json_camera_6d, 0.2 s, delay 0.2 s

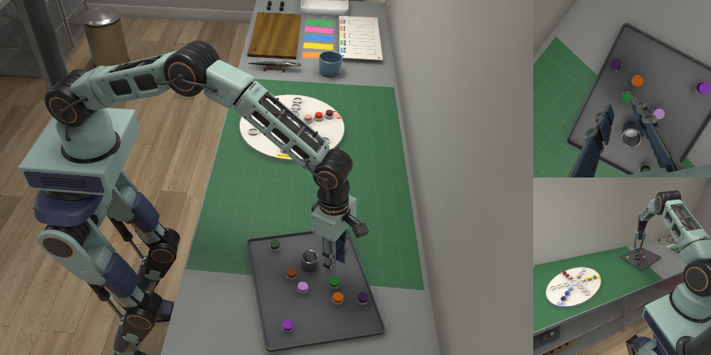R 165 200 1185, 11 77 63, -61 55 -57, 35. Base. Camera 1867, 0 -72 -69
{"arm": {"position": [0.165, 0.200, 1.185], "rotation": [0.783, 0.326, -0.530, -0.613, 0.552, -0.566], "gripper": 0.035}, "base": [0.000, 0.000, 0.000]}

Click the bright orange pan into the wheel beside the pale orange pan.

{"arm": {"position": [0.169, 0.249, 1.154], "rotation": [0.711, 0.370, -0.598, -0.694, 0.503, -0.515], "gripper": 0.035}, "base": [0.000, 0.000, 0.000]}
